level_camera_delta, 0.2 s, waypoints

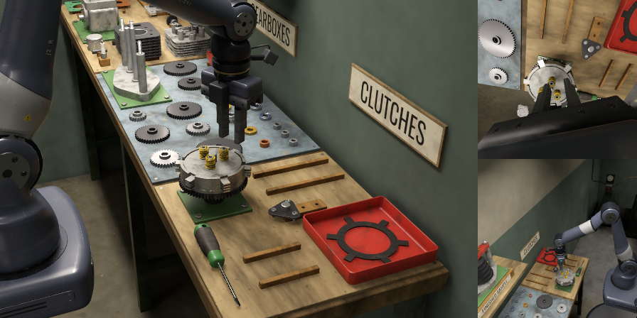R -13 559 1043, 0 100 0, 77 0 -64, 28. Base. Camera 715, 0 51 86, 100 0 0

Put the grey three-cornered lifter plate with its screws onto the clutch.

R534500485500485500500
